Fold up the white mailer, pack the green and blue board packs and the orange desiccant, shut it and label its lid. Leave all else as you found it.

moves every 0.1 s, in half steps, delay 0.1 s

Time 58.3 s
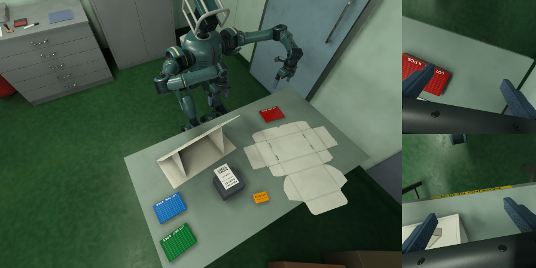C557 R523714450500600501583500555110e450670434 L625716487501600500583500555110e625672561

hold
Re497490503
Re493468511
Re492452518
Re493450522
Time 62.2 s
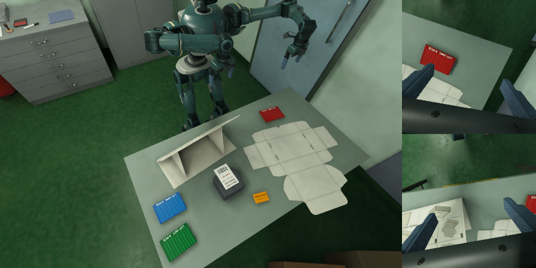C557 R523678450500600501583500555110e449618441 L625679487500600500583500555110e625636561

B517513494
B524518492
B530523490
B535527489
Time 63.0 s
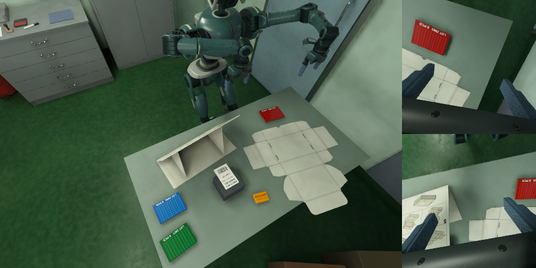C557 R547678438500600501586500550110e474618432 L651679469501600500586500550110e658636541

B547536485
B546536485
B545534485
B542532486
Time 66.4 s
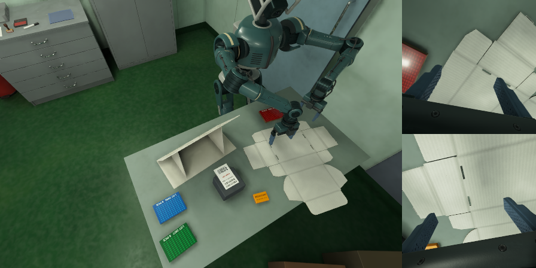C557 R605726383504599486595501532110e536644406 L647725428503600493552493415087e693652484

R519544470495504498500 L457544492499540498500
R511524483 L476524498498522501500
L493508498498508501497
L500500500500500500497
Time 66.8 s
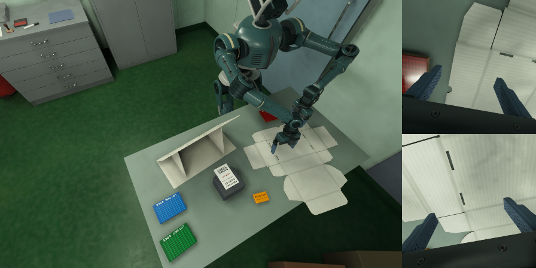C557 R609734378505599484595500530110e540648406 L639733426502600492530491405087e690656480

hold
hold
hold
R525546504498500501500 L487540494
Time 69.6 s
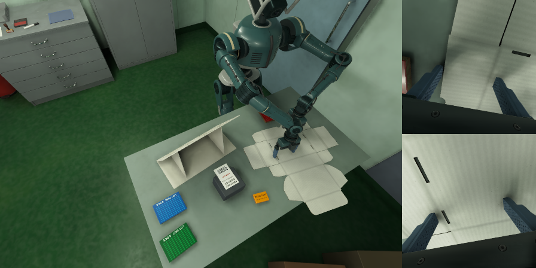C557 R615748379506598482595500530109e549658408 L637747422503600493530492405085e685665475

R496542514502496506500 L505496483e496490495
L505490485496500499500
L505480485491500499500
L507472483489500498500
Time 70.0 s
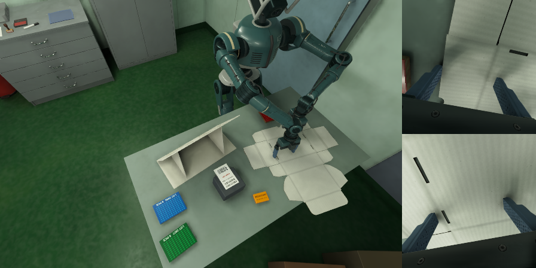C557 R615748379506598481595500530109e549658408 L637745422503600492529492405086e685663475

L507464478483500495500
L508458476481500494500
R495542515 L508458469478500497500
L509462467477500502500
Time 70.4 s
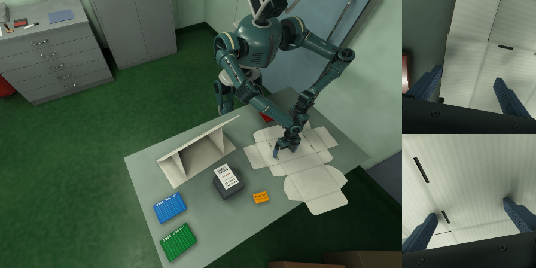C557 R615748379506598481595500530109e549657408 L638738420505598482529481406086e687659477

L509478471484500502500
L507492478
hold
hold
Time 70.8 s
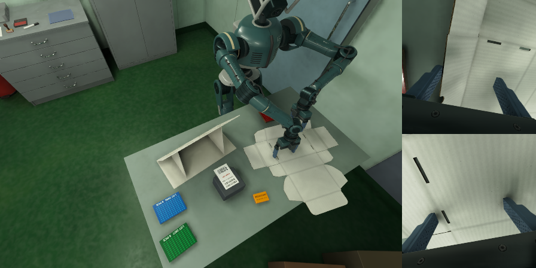C557 R615748379506598481595500530109e549657408 L638734418504597477529476407086e689658478

R495540515 L509496471490502508497
R495538515 L512490457485504518489
L513492453488506526500
R496538512 L511496454494508530488
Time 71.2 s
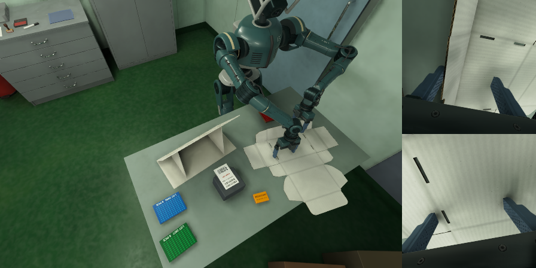C557 R615748379506598481595500530109e549657408 L639733413493596471529474408075e692659482

L512498457499508532500
R495538510504498505500 L516496460503506531485e505516509
L518506460505504520500
L516516456505502509487
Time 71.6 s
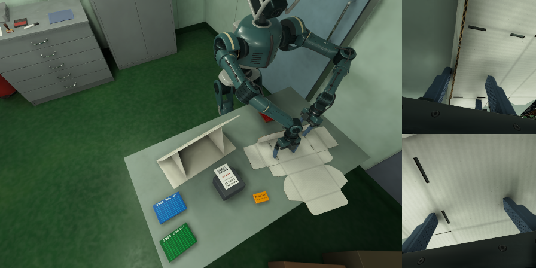C557 R616748379506598481596500529109e549658408 L642733405473593474529482406052e692663483

R495538510 L515530459
R497538510 L514536461500498500496
R496538508 L511542471
L509542478
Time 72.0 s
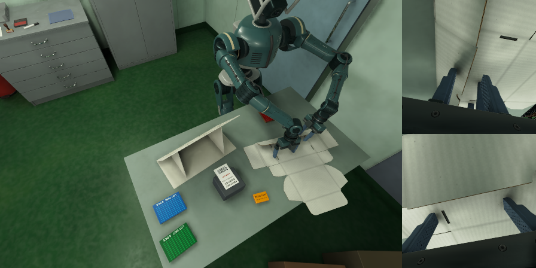C557 R616748379506598482596500529109e549658408 L644737399471593476530485406042e688668478

R498538505504498505500 L508544480
R499538504504500505500 L507546483
L507544485
L506542487
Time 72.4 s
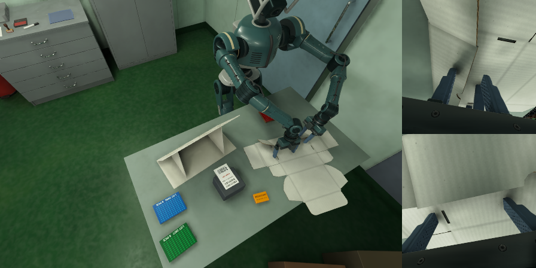C557 R616748379506598481596500529109e550658408 L644739398471593477529486405042e686669477

hold
hold
hold
hold
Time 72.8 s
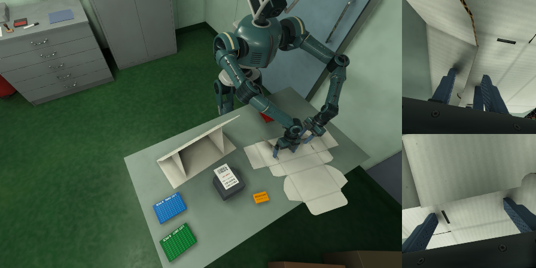C557 R616748379506598482596500529109e550658408 L644740398471593477529486405041e686670477

hold
hold
hold
hold
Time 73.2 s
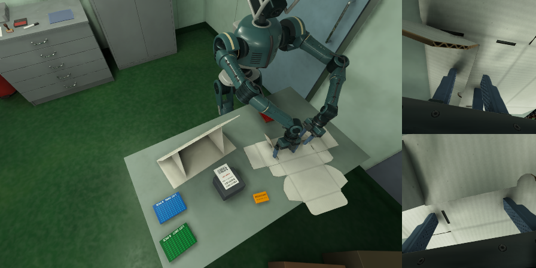C557 R616748379506598482596500529109e550658408 L644741397471593476530485406041e686670477

hold
hold
hold
hold
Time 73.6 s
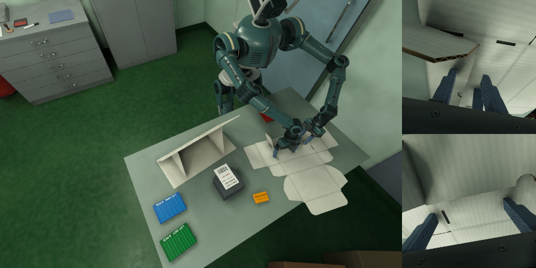C557 R616748379506598482596500529109e550658408 L644741397472593476530485406041e686670477

hold
hold
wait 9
L503518497
L499504504504500501500
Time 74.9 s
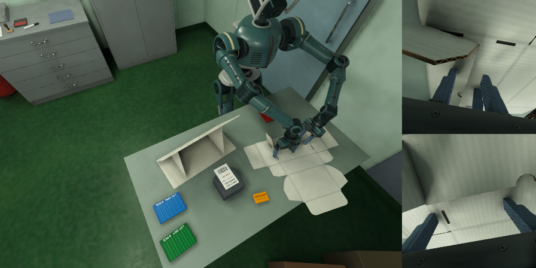C557 R616748379506598482596500529109e550658408 L644741397472593476530484406041e686670477

L496488514511500502500
L494480525512500504500e511476507
L491476533510502503496e515478512
L488480543510502503500e519482519
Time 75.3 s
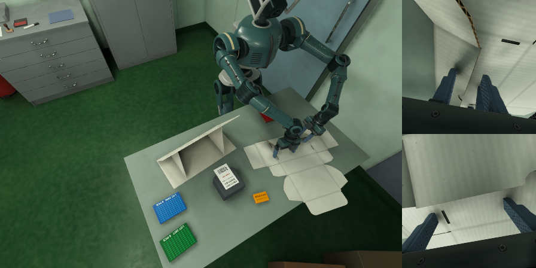C557 R616748379506598483596500529109e550658408 L643737401470594482530491405040e688667478

L485488548510500503482
L487496547510500503500
R497532503501500504492 L489502540510500503482
R488512502505508502500 L492508524508500504500
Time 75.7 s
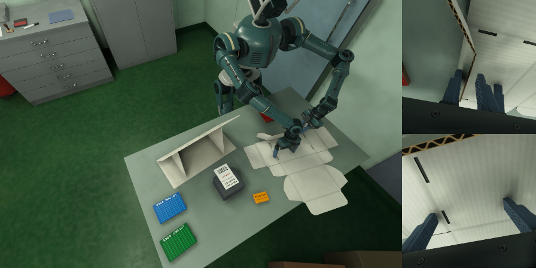C557 R616748379506598483596500529109e549658408 L640734412468594488529497404018e692665483

R477484500508516499477 L495510510503500503486
R463446496511524494500 L499506503
R461410497511530490478 L500502506
R457404511513536489500 L512502517
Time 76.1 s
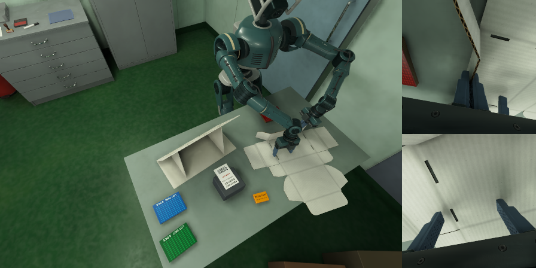C557 R610740379506599488599496517081e540651406 L639736414467594490530500405003e693665484

R458416530516544490482e429442498 L525502529
R463442562514552493500e444446503 L539502543
R470468589513558495489e460454506 L547502553
R477488604512558498500 L552502558
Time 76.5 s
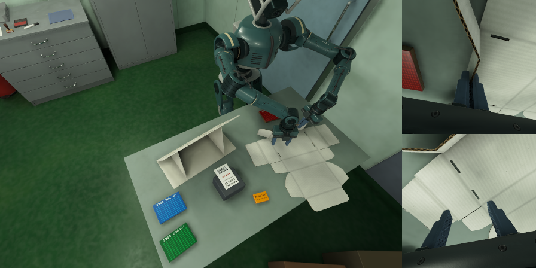C557 R602724388510599495598489482055e527640406 L645736421467594489529500404003e698664493

R481498607511558500492 L550502557
R479502609511558500500 L542502547502500499500
R481500607511558500491 L532502535
R481502607511558500500e507474508 L518502521e507492521
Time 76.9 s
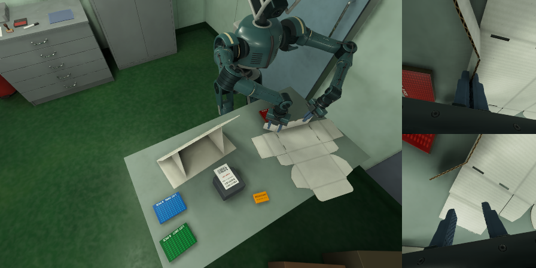C557 R597723411509600498581492442038e525634407 L655736432467594490529500404003e704664505

R483508606511558500490e515476507
R492528596511558500500e533494503
R501552580508558499495
R509564554506548500500
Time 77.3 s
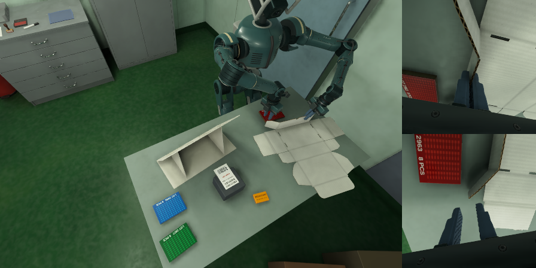C557 R595727432508600502550497413020e532632408 L657736434467594490529500404003e704663505

R511558532504536501500
R507536514502520499500
hold
hold
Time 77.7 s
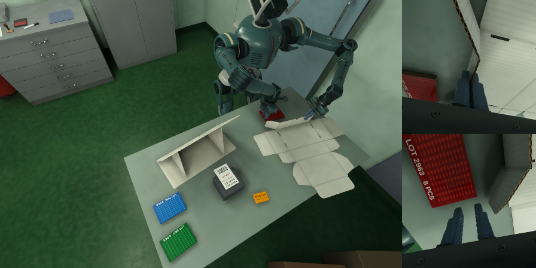C557 R596736439509600502529499404020e538638407 L657736434467594490529500404003e704663505

hold
R503520497
R504534492501500502505
R506526468
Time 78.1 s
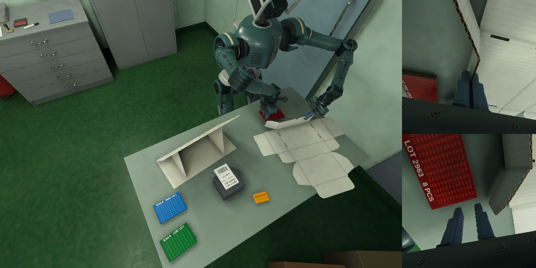C557 R596739439509600502529500404020e539640407 L657736434467594490529500404003e704663505

R507508442502500499508
R516502433501500497500e482504496
R527500437501500496510e490506497
R530500447502500493500e495510498
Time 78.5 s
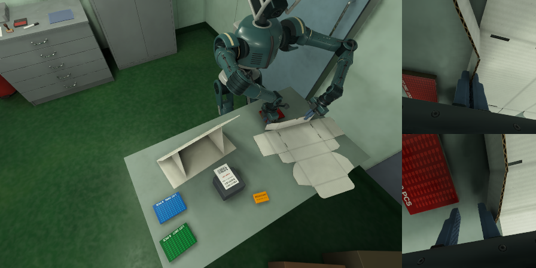C557 R599741427509600503529500404034e536642406 L657736434467594490530500405003e704663505

R529500456501500491513
R531500468503500490500
R539500480504500488509
R547500490505500483500
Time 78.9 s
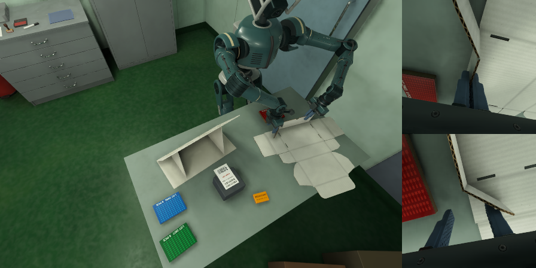C557 R606741419516599505529501404056e536645406 L657736434467594490530500405003e704663505

R551500501504500482500
R555498510505500483500
R555500518504500486492
R552500522502500489500
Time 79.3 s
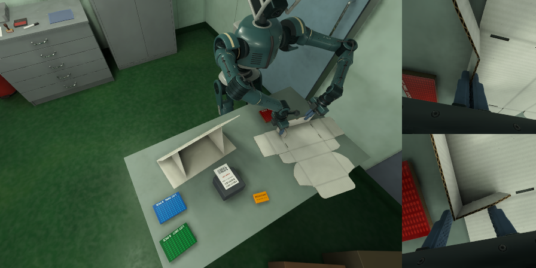C557 R617741419527596509529501404058e539650406 L657736434467594490530500405003e704663505

R542500521503500490475
R530500519
R519500517501500497471
R510500511
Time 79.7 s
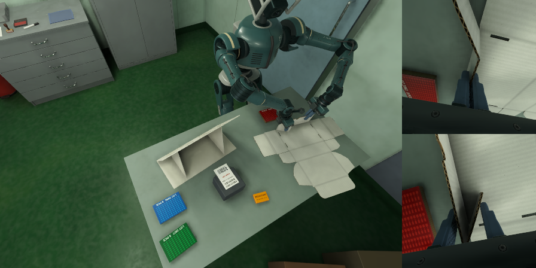C557 R625741424532594510529500404028e543651406 L657736434467594490530500405003e704663505

R503500508500500500477
R501502502
R501502497 L498502501500500500513
R500502500
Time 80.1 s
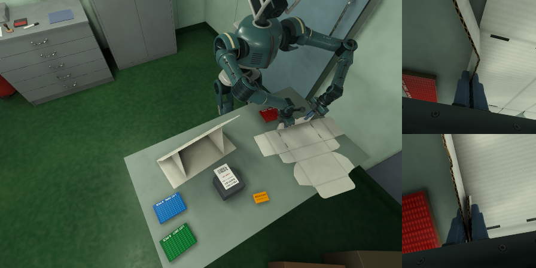C557 R626741425532594510529500404009e544651406 L657736434467594490530500405003e704663505

R499502503 L502496499500502500516
L512472504501502497500
L522448515500500494500
L532448548502500489500
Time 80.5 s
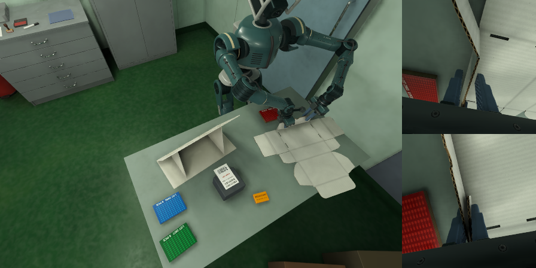C557 R626741425533594510529500404009e544651406 L658732435469594490529500404022e705660508

L540464581507500483500
L545498596508500480500
L549532595507500478497
L553564579507500478500e504504552
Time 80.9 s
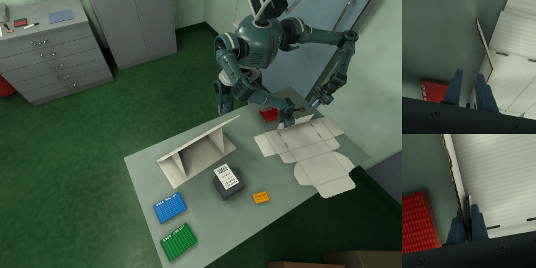C557 R626741425533594510529500404009e544651406 L667727452481598494529500404022e708658524

L554580551506500481503
L547556500504500488500
L536522459503500497509
L523500434
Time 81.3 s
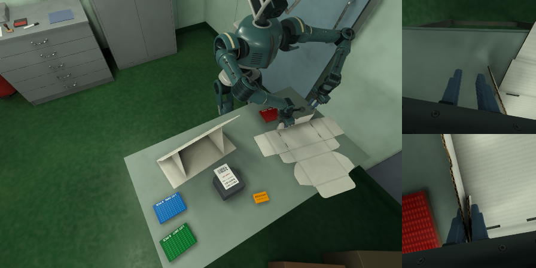C557 R626741425533594510529500404009e544651406 L678740458492600497530500404028e708659524

L511502430499502504510
L505500437498500507500
L500498447496500508513
L491498457495500510500
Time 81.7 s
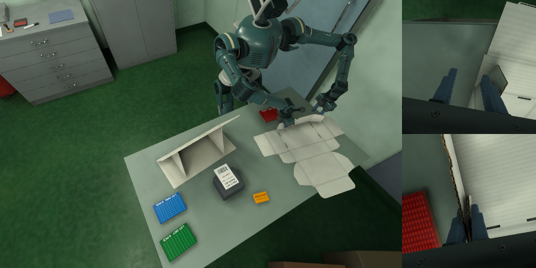C557 R626741425533594510529500404009e544651406 L680740444488599497529501404044e706661513

L480500461494500513509
L466500465495500515500
L458500471495500517500e494502477
L450498478495500517500e495506485
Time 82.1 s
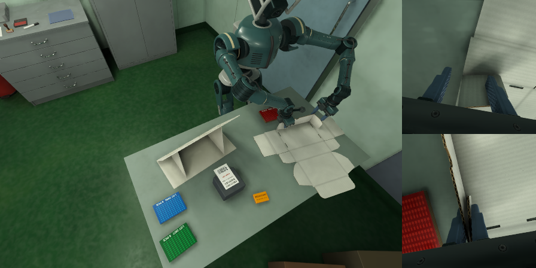C557 R626741425533594510528500404009e544651406 L675740436479597494529500404058e705663508

L445500483495500515492e495508487
L447500489496500512500
L454500495497500510476
L464500500
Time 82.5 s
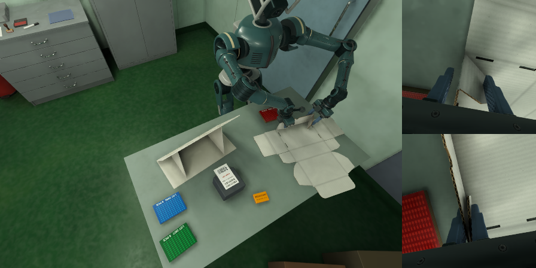C557 R626741425533594510529500404009e544651406 L664740433469595491529500404046e704664506

L475500502499500503471
L486500503
L495502504500500500477
L498502501
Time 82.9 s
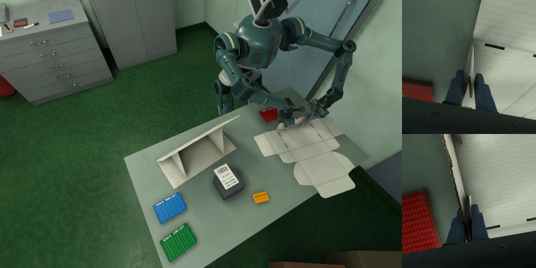C557 R626741425533594510529500404009e544651406 L659740434467594490529500404011e704665505

hold
hold
L499502503
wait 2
R502502495502498499510 L499502498503502501510
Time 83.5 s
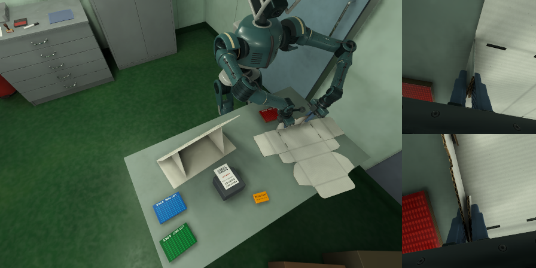C557 R626741425532594510528501404009e544651406 L659740434468594489530499405010e704665506

R504502488503498501513 L501502491505502502512
R504500482503500503500 L507502485506502500500
R500500481504500505515 L511502483506502498527
R495500480500500506500 L516502486504502494500
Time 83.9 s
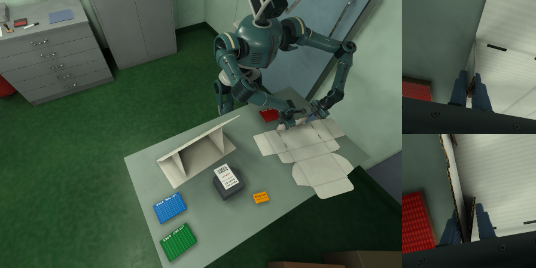C557 R626741422530594513529503404031e544653406 L660740432467594493529503404010e703665502

R493500479499500509521 L521502486503500490540
R490500478497500510500 L522500486503500490533
R488500479497500510521 L523500488503500490539
R486500478497498510500 L524500489502500489500
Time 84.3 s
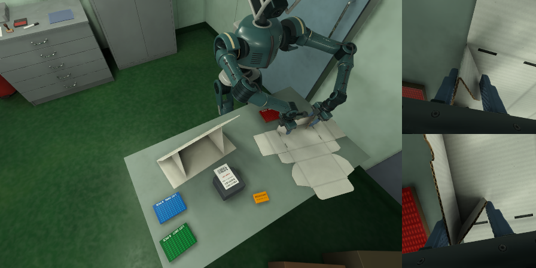C557 R624741417524596511529504404061e544653406 L665740429474596496529504404046e701664499

R481500477496498512521 L529500492504500486536
R466500476493500511500e494480500 L542500500502500489500
R448498474493498509509 L558498509500498489521e509490518
R427488462490482508500 L581490514501482491500e513484529
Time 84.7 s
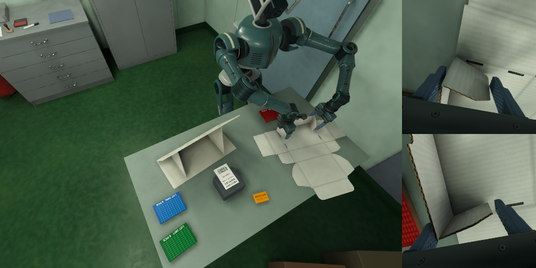C557 R617741412517598507530502405085e542649406 L674740429482598497530502405082e702663499

R419480450487462505500 L592480508504462492504e512480528
R441484442486446503500 L578484485504446494500
R477490440488436502500 L552490462505438496500
R501494438489434504500 L534494447506434500500
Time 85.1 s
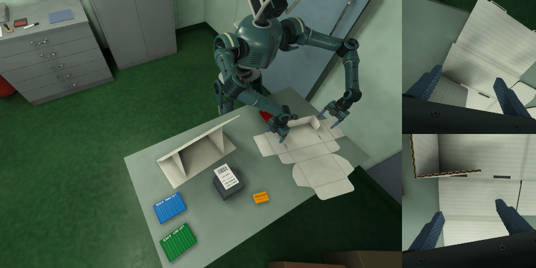C557 R605738401513599503562494422085e532647405 L690737426488599494562503421086e702660501

R508498440488432502500 L529498445506432500500
R515500441488432502500 L522500443506432500500
R518504445488432502503 L516504443504432501500e471500449
R525508451490432501500 L508510446504432501500
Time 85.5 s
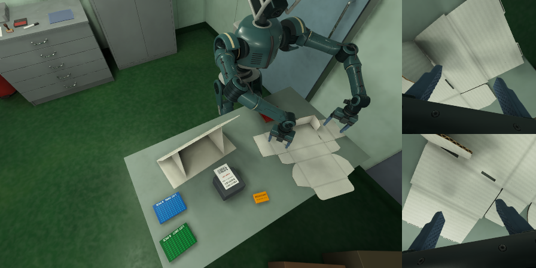C557 R608738388511599501592490462087e536652405 L695737414490599493592506462086e697662490

R529512456490432501500 L504512446504434501503
R534518458490432501500 L496518446505434502500
R535522460490434501500 L492522448505434502500
R529530468492444501500 L491532457503446501500
